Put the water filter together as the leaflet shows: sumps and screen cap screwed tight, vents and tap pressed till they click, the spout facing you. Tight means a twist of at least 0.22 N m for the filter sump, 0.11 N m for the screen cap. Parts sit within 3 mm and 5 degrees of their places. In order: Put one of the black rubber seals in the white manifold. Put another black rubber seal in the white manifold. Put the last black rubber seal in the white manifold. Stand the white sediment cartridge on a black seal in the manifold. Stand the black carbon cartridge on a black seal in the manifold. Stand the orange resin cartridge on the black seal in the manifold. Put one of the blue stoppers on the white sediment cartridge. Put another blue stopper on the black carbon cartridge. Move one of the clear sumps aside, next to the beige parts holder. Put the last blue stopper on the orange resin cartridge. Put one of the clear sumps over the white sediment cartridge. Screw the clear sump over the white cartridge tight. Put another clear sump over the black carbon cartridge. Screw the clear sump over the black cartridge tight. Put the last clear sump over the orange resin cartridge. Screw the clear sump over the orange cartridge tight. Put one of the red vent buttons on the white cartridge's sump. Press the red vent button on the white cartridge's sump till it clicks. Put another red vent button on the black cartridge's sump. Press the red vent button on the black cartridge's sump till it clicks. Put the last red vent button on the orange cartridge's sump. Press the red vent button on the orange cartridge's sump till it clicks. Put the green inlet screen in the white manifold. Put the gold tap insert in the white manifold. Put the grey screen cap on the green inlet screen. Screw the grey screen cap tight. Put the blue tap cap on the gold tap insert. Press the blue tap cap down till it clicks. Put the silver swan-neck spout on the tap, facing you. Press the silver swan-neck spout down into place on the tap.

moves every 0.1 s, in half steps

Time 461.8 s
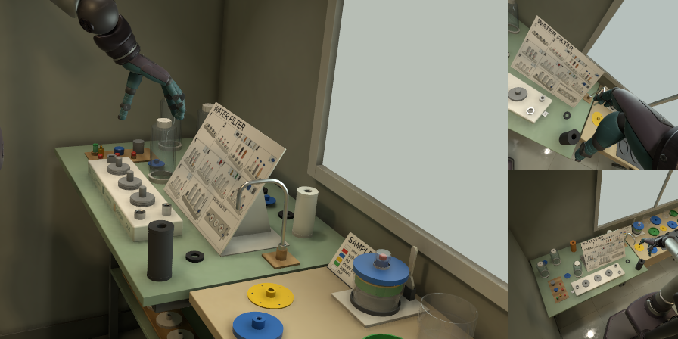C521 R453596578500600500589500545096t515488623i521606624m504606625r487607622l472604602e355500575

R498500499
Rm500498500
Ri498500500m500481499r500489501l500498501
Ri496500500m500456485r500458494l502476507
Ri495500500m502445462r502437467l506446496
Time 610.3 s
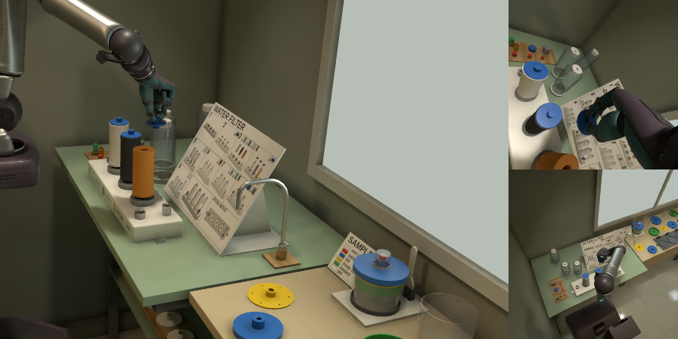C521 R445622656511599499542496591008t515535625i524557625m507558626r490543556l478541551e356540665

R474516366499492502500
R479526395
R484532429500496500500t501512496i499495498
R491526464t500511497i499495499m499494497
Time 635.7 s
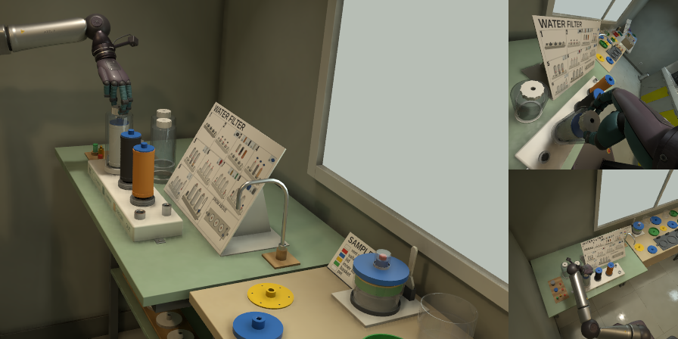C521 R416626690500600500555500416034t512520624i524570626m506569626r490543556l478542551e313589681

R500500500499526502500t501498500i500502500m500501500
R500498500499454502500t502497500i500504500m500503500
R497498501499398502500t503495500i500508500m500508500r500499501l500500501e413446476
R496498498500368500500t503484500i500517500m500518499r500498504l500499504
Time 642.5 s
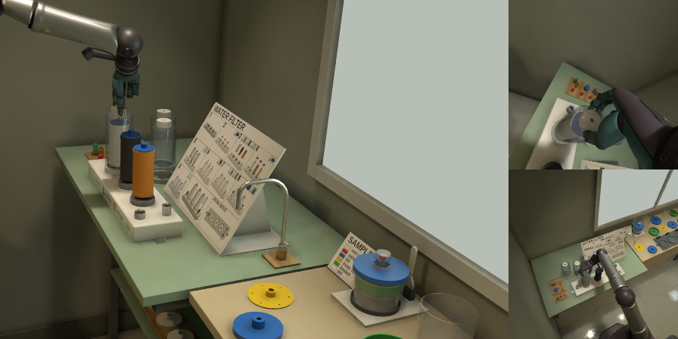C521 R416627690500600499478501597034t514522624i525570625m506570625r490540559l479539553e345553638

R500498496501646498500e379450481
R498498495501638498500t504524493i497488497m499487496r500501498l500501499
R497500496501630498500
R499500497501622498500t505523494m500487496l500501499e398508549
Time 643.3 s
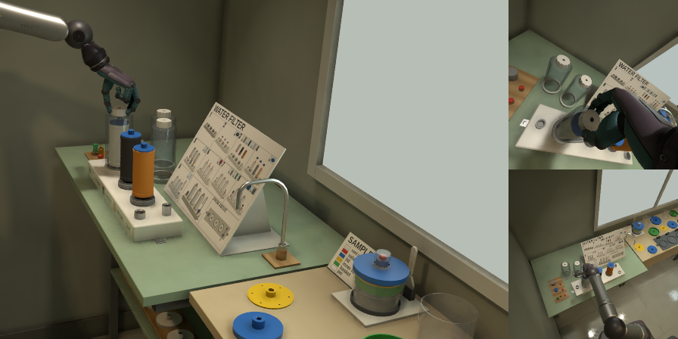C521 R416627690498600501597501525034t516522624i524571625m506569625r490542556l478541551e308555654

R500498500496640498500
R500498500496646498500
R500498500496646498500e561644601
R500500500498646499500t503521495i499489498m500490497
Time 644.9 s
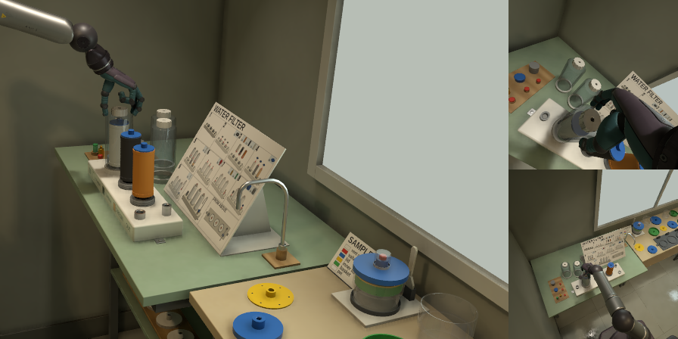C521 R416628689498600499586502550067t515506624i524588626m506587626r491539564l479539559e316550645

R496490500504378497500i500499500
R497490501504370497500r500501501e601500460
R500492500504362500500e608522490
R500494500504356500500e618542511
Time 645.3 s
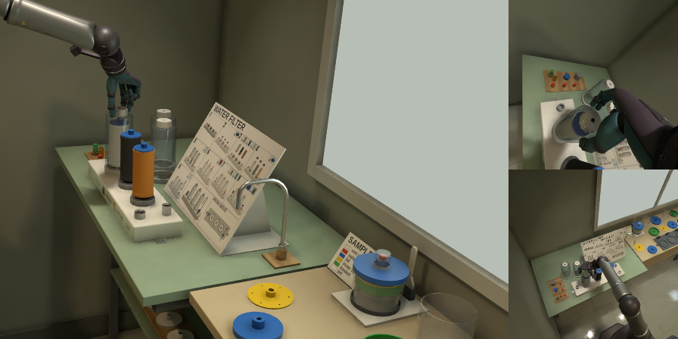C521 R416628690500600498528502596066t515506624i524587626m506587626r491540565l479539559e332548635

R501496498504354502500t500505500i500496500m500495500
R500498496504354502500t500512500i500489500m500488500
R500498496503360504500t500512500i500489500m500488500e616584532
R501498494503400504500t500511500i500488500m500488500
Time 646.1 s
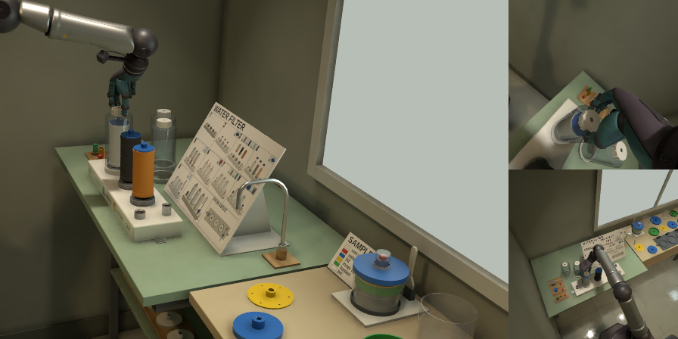C521 R416627690500600499452501588037t514520625i524572626m506571626r491540565l479539559e353559639

R497498496500640500500t504521494i498489497m499489495r500500497
R498498495501644498500t504525493i498488497m499488496r500500497l501500497
R498498495501644498500t504526493i498487497m500487496r500500497
R499498497501636498500m500487496r500500497l501501498e391468498
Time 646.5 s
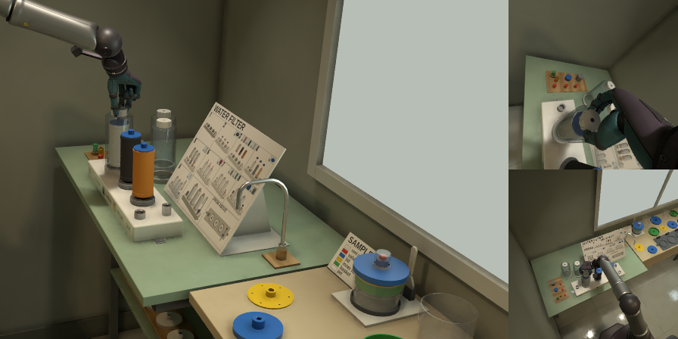C521 R416628690499600499535501594034t514522624i524571625m506571625r490540562l479539556e334548635

R499498497501626498500r500500497l500500498
R499500497501618498500r500500497l500500498e402510555
R499500497501614498500
R499500497499614497500t505525494i498486497r500501498l500501498e397570627
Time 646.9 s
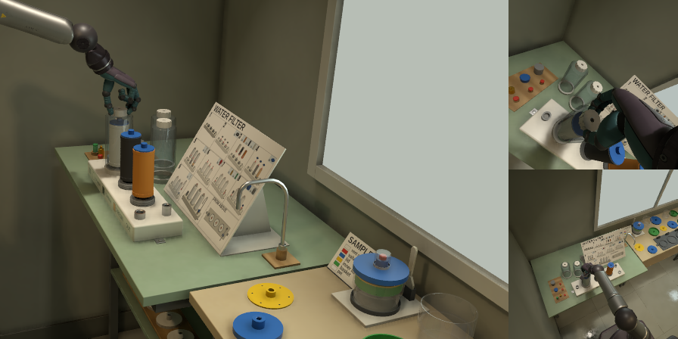C521 R416628690499600500583501555034t514522624i524571625m506570625r490540559l479540554e317548641

R500498500498624499500
R500498500496634498500
R499498502496642498500t503526493r499501499l500501498
R500498500497644496500
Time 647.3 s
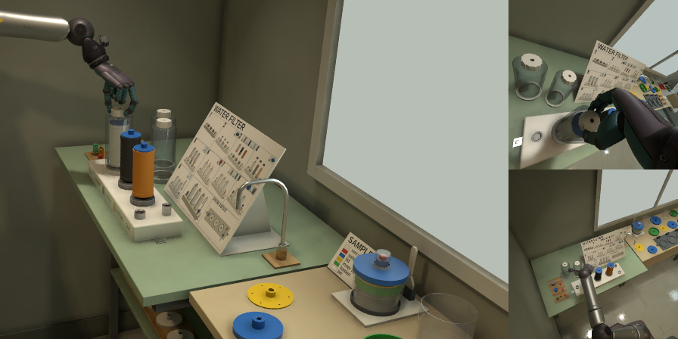C521 R416628690499600501596501471034t514520624i524570625m506569625r490541557l478541552e304569668

R500498500496646498500e563640597
R500498500498644499500t504522495i499490498m500490497r500501499
R500498500498606499500t502509499i500496499m500496499
Rt501499500i500501500m500500499r500500501
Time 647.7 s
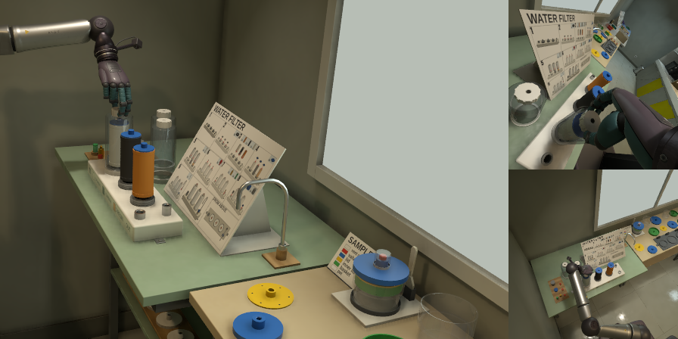C521 R416628690500600501554500416035t512520624i524569626m506570625r490542556l478541551e316588681

R498498499499482502500t502497500i500503500m500502500r500499501l500500501
R498498499499422502500t503496500i500505500m500504500e433460482
R496498498499380502500t503487500i500514500m500514500r500499502l501498502
R497498496498364499500i500515500m500516500r500499504l501498503
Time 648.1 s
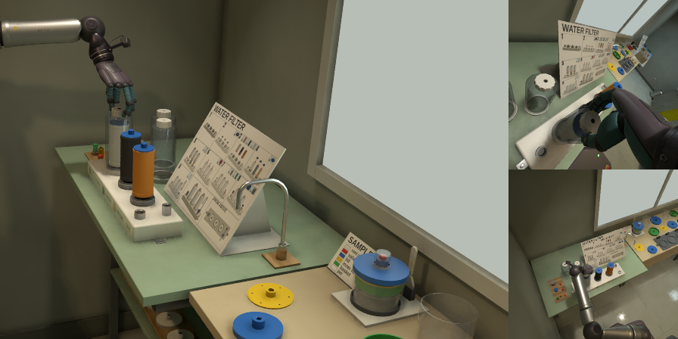C521 R416628690499600501583501444054t515511625i524580626m506580626r490541558l478540552e309583678

R497498496499360497500t501492500m501511500l501498503
R497500496501360498500t500507500i500495500m501495500r500500507l500499507e498354373
R497502496501366498500t500514500i500489500m500488500
R499502497501372498500t500513500i500489500m500488500
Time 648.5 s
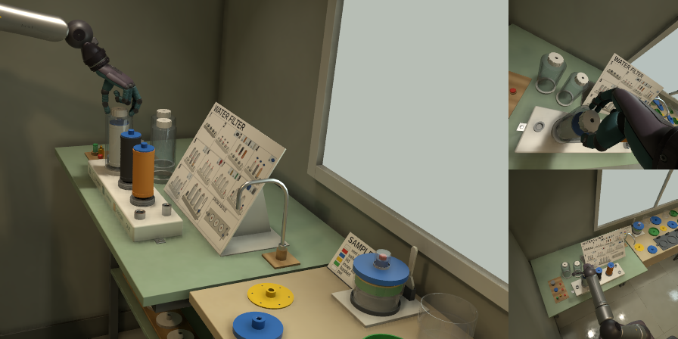C521 R416628689498600499597502522047t515516625i524578626m506578625r490540566l478539559e307559658

R498496499502398496500t500511500i500487500m500488500r500500501
R496496500502438496500t500499500i500498500m500499500
Rt500507499i499496499m500498499r500500499l501501498
R497496501t501517496i499494498m500495497r500500497
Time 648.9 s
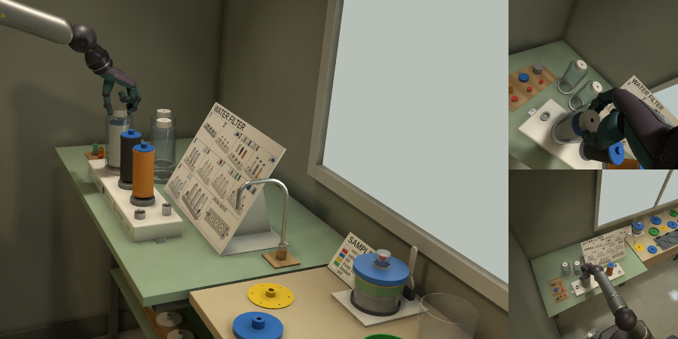C521 R416628690500600499583500555037t515521624i523573625m506572625r490540565l479539559e316548641

Rt502523493i499490497m500491496l501500497
Rt502521494r500500497l501500497
R501496498t502525493i499486497m500488497r500500497
Rr500500497l500500498
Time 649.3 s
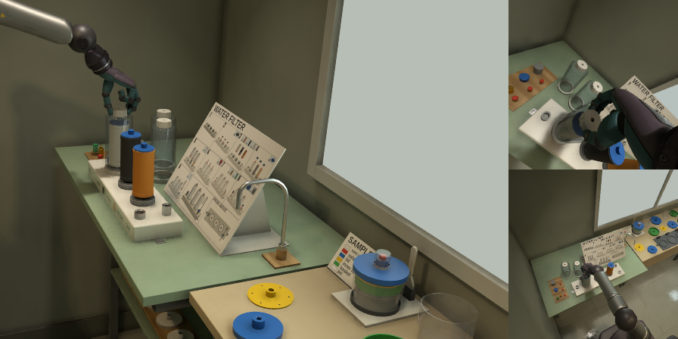C521 R416628690500600499583500555034t515522624i524572625m506571624r490540562l479539556e317548641

R501494498500510500500r500500497l500500498
R499496497500526500500i498488497l500500498
R499496497500540500500r500501497l500501498
R499496497501548498500
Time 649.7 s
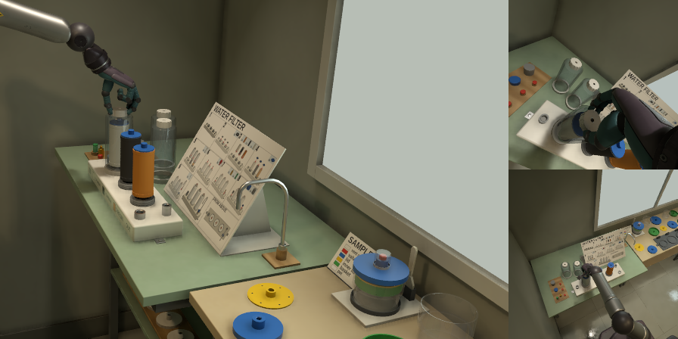C521 R416628690500600500591500542034t514522624i524571625m507570625r490541558l479540553e314550645

R499496497501550498500e456546569
R499496497500550500500t505525493r499501498l500501498
R499496497500550500500
R501496498500550500500
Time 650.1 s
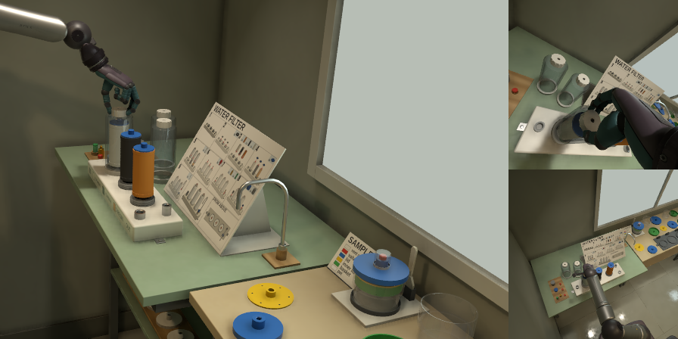C521 R416628690500600500599500513034t514522624i524571625m507570625r490542556l478541551e306558656

R499496497500550500500r500502499l500501500
R499498497500552500500
R499498497500552500500
R499496497500552500500t509525493
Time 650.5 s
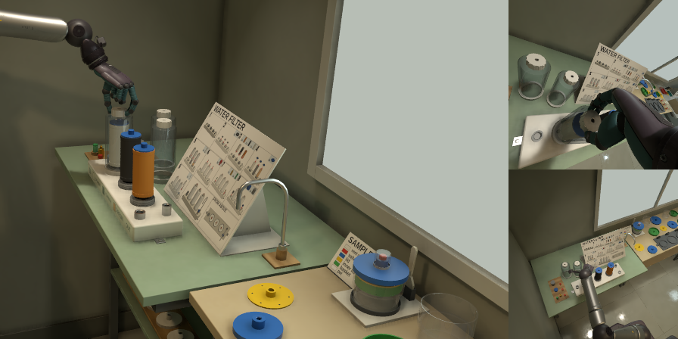C521 R416628690500600500599500486034t511522624i524570625m507571625r490543556l478542551e303568667

R500496496500546500500
R500496496500534500500t512525493m498487496e507544535
R499498497500494500500
hold
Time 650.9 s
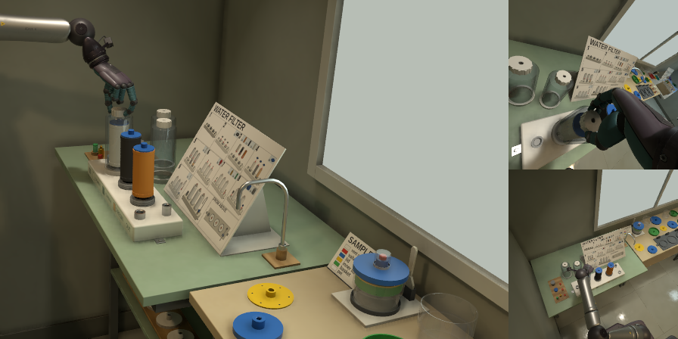C521 R416628690500600500596500472034t511522624i524570625m506571625r490543556l478542551e303574672

Rt514526493m499488496
hold
hold
R499496497500512500500
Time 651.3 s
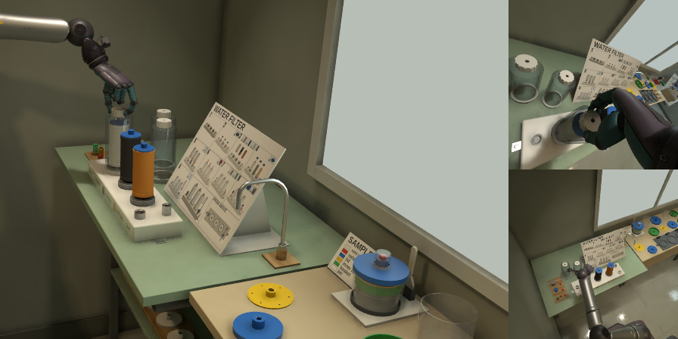C521 R416628690500600500597500475034t513522624i524570625m506570625r490543556l478542551e303572670

R499496497502520501500
R501496498500518500500
hold
R498496499500506500500
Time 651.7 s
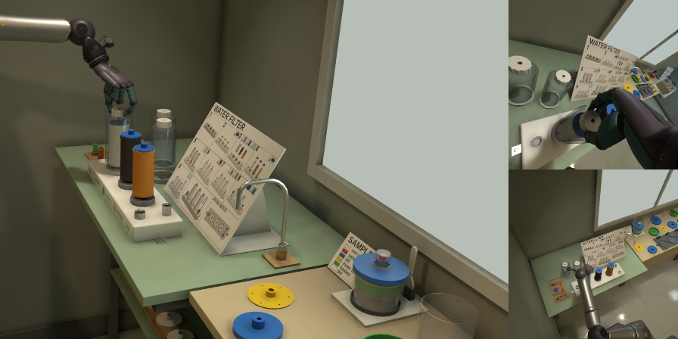C521 R416628690500600500595500468034t512522624i524570625m506570625r490543556l478542551e303574672

Rt514526493
hold
Rt511519495i498491498m500491497
Rt504507499i499497499m500497499
R501496498501500498500t500499500i500501500m500501500
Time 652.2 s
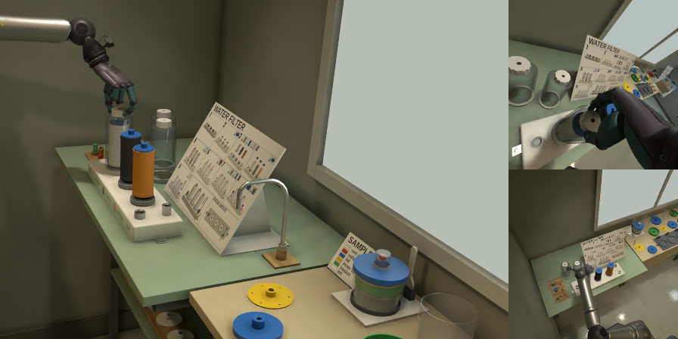C521 R416628690500600500594500467035t512521624i524571625m506571625r490543556l478542551e303575672

Rt500497500i500503500m500503500
Rt501495500i500505500m500505500
R499498497t503484500i500516500m500516500r500498504l501498503
Rt503486500i500513500m500514500r500499503l500499503
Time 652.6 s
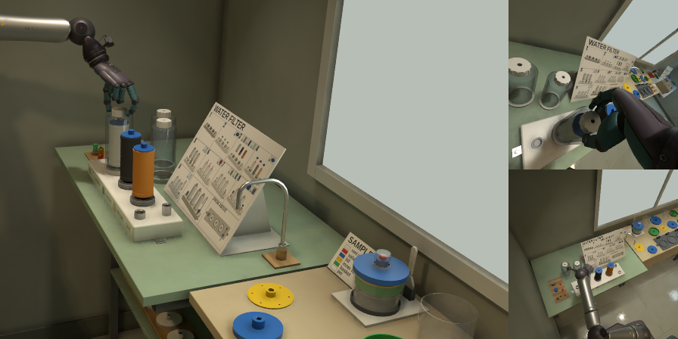C521 R416628690501600500594499467057t513510624i524582625m506582625r490542558l478541553e303575672

Rt502491500i499509500m500509500r500498507l500499504
Rt501499500r500499504l500499502
Rr500500504l500500502
Rr500500502l500500502
R499498497502498501500r500500502
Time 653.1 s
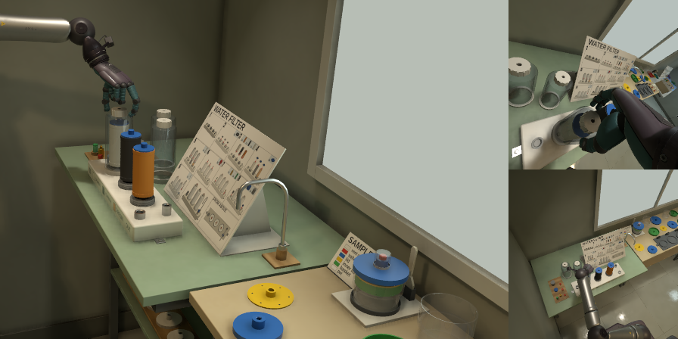C521 R416628690501600500594499467066t514506624i524587625m506587625r490541564l478540556e303575672

R499488497r500500502l500500502
R499472497r500500502l501500501
R503460504500496500500r500499501l501500501
R510458516500490500500r500499501
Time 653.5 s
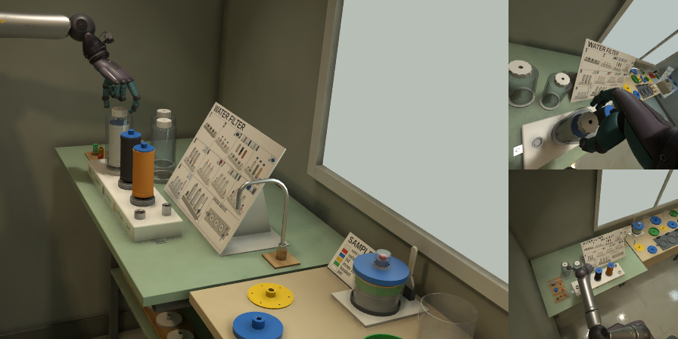C521 R416624690500600501595500468066t514506624i524587625m506587625r490541566l478540558e303573671

R526472540500476500500t501503500i500498500m500499500l500499501
R541492568500460500500t501511500i500494500m500495499r500500498l500499500
R555506591500446500500t500504500i500497500m500498500r500500499l500499501
R562514603500434500500t501513499i500493500m500493499r500500498l501500499
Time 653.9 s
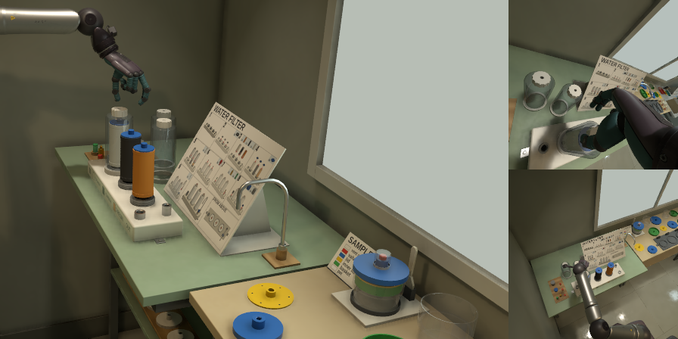C521 R422622701500600500599500488055t515513624i523583625m506584625r490540565l478539559e311571670

R564518607500426500500t500498500i500499500m500498500r500500501l501500501
R566520608503422499500
R564520607503424499500i500502500l500500501
R563522604503430499500
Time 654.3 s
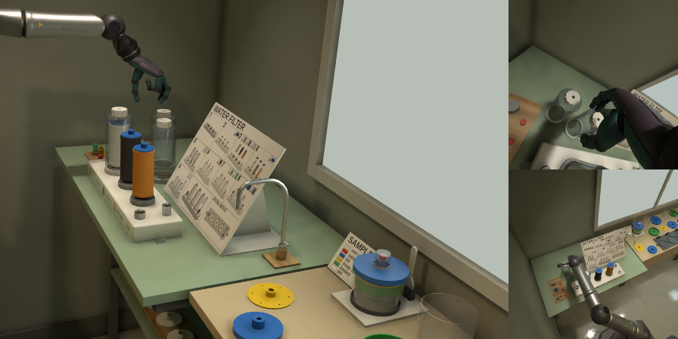C521 R433625720499600499595501532055t515512624i524582625m506582625r490540566l479539560e330572668

R554528588503442499500
R540540563504458500500e580552501
R522538536504474500500
R508526515503486499500
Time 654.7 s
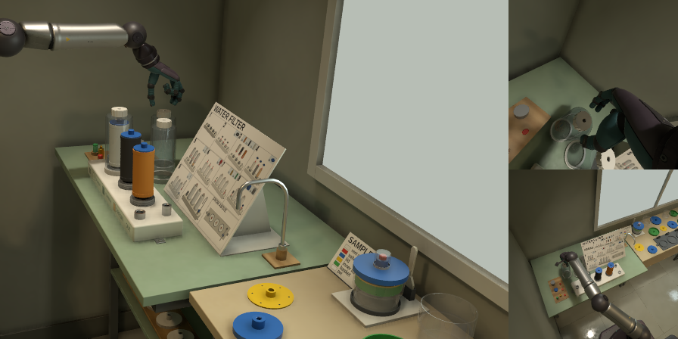C521 R441631733499600499582501558056t515511624i524582625m506582625r490540566l479539560e346580668

hold
hold
hold
hold
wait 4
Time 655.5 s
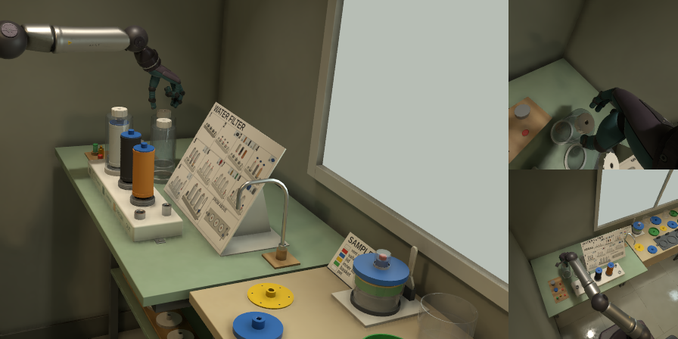C521 R442633734499600500580500560056t515511624i524582625m506582625r490540566l479539560e346581668

R501518498
R501534498t500507500i500494500m500495500
R501538498t500513500i500488500m500489500
R499524497t500512500i500488500m500489501
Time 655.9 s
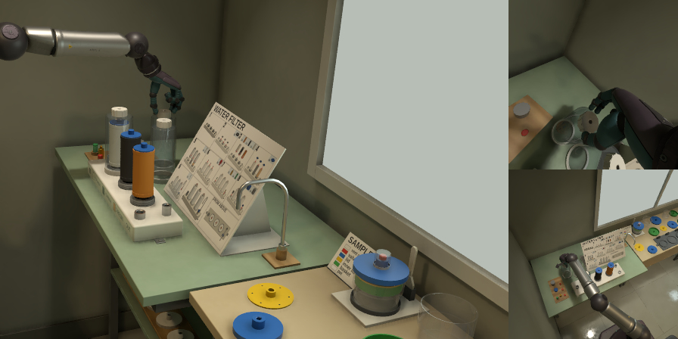C521 R442638734499600500580501560040t515519625i524573625m506574625r490540566l479539560e346582669

Rt500503500i500496500m500496501
R499502497500498500500t500505499m500501500r500500499l500500499
R499502497t501516496i499497499m500497498r500500497l500500497
Rt502524493i499491497m500492496l501500497
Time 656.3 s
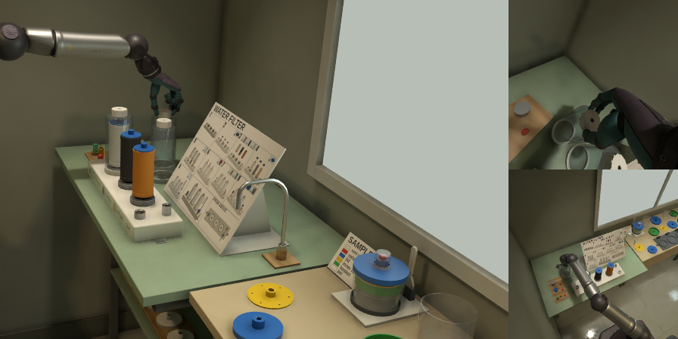C521 R442639734499600500580501560035t515523624i523573625m506573625r490540564l478539558e346582669

Rt502521494m500491496r500500497
Rt502523494i499486497m500486496r500500497l501501498
Rl501500498
R499496497r500500497l500500498
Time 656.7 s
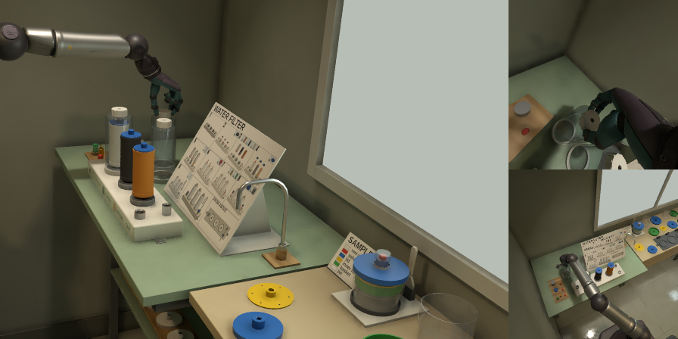C521 R442639734499600500580501560034t515523624i524571625m506572625r490540561l479540555e346582669

R496478498t502524493m499488496l500500498
R494454499503498499500r500501497l500500498
R481416497504494500500
R466386496504490500500r500501498l500501498
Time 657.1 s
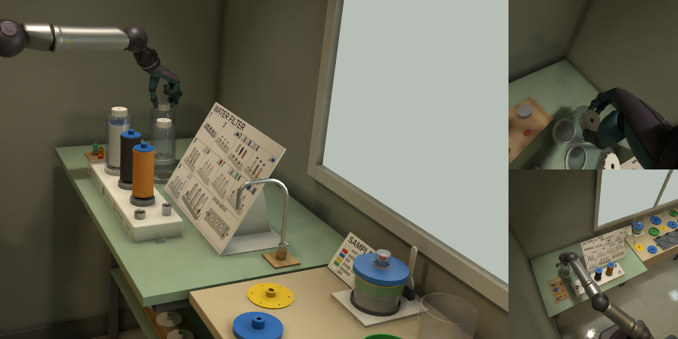C521 R440630734499600501579500562034t515523624i524571625m505572625r490541558l479540553e346579667

R450368492504484502500
R440358485504478502500e475444465
R439356469503474504500r499501499l500501499
R448356453503474504500
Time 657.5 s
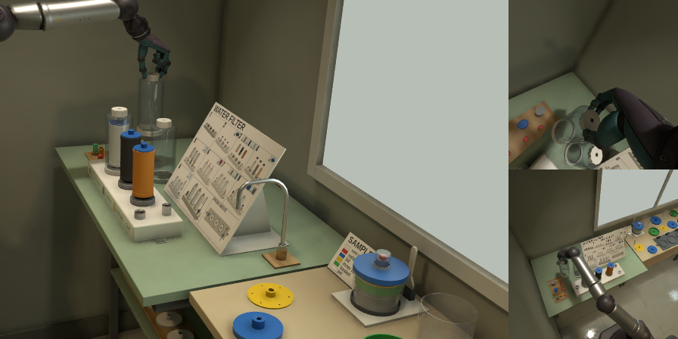C521 R430607731498600503570500572034t515523624i524571625m505572625r490542556l478541551e341569661

R464362430502474501500
R483368410500476500500r500502499
R501382393499478497500
R517396379498480495500
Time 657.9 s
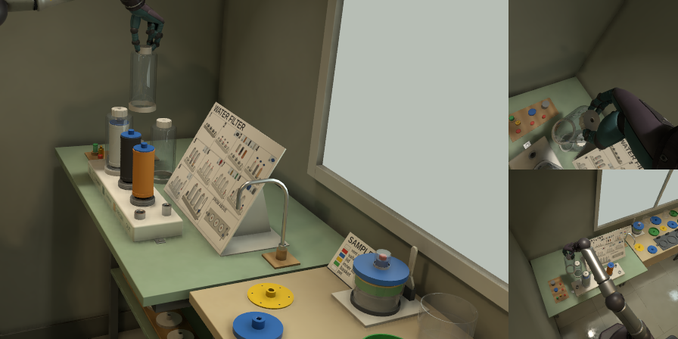C521 R428585716498600502559499581034t515523624i524571625m505572625r490543556l478542551e341559650

R528416366497480492500
R531434356497482492500e510468440
R521460349498482495500e495466439
R508484344499482497500e482462439
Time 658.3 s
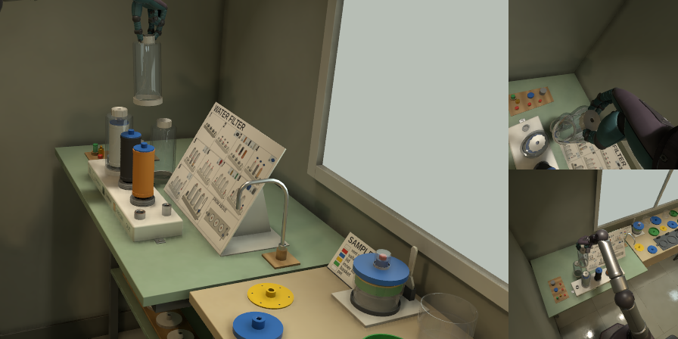C521 R433575692503600501550498587034t515523624i524571625m505572625r490543556l478542551e342553639

R491512347499482502500
R478530354498484504500
R473544381497486505500
R475548413497490505500
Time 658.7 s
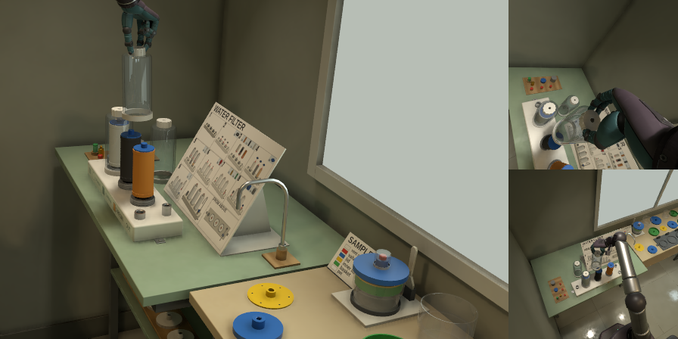C521 R430579670501600501542499591034t515523624i524571625m505572625r490543556l478542551e336546628

R483534449498494504500
hold
R496502491
hold
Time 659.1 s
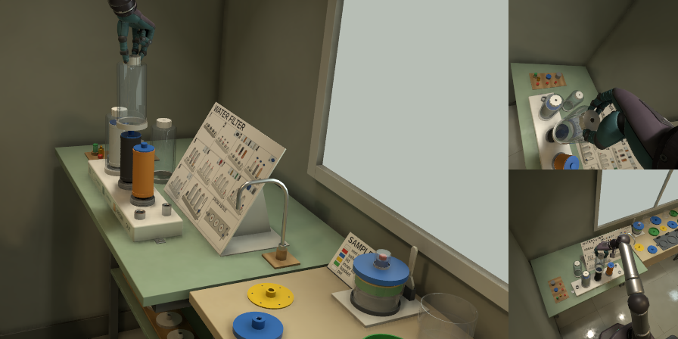C521 R428584664500600500539500592034t515523624i524571625m505572625r490543556l478542551e334545625

hold
hold
hold
hold
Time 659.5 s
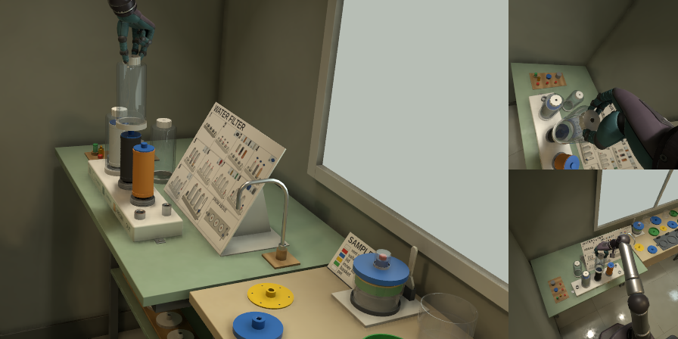C521 R428584664500600500539500592034t515523624i524571625m505572625r490543556l478542551e334545625

hold
R498500499
R501504498
R501508498
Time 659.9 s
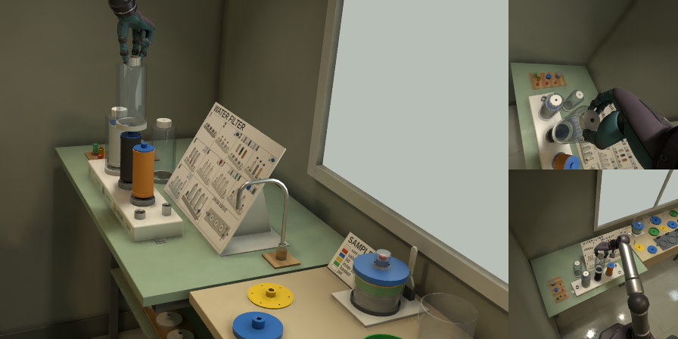C521 R428584664500600500539500592034t515523624i524571625m505572625r490543556l478542551e334545625

R499512497
R497526496
R496542498
R498562499
